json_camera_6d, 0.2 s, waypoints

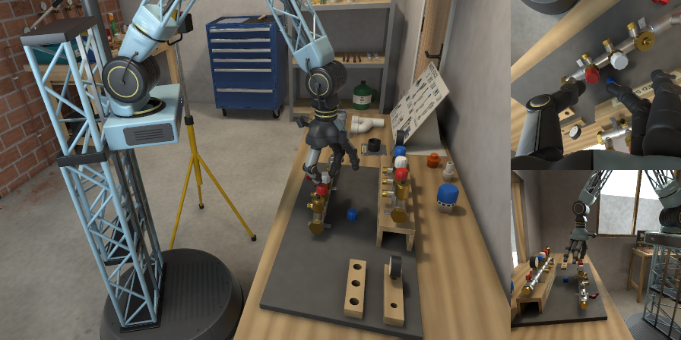R 201 12 1056, 9 86 51, 78 -38 50, 36, tips 0 -30 175, 30 101 174, 0 29 177, -30 98 174. Base. Camera 733, -7 -86 -51
{"arm": {"position": [0.201, 0.012, 1.056], "rotation": [-0.623, -0.354, 0.697, 0.777, -0.378, 0.503], "gripper": 0.036, "thumb": [0.000, -0.030, 0.175], "index": [0.030, 0.101, 0.174], "middle": [0.000, 0.029, 0.177], "ring": [-0.030, 0.098, 0.174]}, "base": [0.000, 0.000, 0.000]}

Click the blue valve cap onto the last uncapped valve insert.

{"arm": {"position": [0.237, 0.022, 1.058], "rotation": [-0.738, -0.301, 0.604, 0.671, -0.423, 0.609], "gripper": 0.040, "thumb": [0.000, -0.033, 0.176], "index": [0.030, 0.117, 0.164], "middle": [0.000, 0.031, 0.178], "ring": [-0.030, 0.115, 0.164]}, "base": [0.000, 0.000, 0.000]}
